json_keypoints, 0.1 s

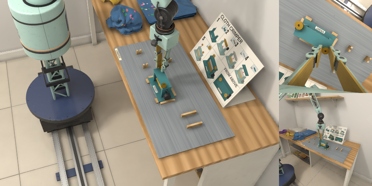R 516 -555 130, 0 -1 -100, -35 94 -1, 25. Base. Camera -24 -1633 1385, 23 58 -78, 94 -35 2
{"arm": {"points": [515.9, -553.9, 249.6, 523.7, -575.9, 129.8, 507.9, -533.3, 129.5]}, "base": [0.0, 0.0, 0.000]}

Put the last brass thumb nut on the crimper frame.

{"arm": {"points": [515.9, -554.0, 247.7, 516.4, -564.1, 127.7, 516.6, -544.1, 127.7]}, "base": [0.0, -0.2, 0.000]}
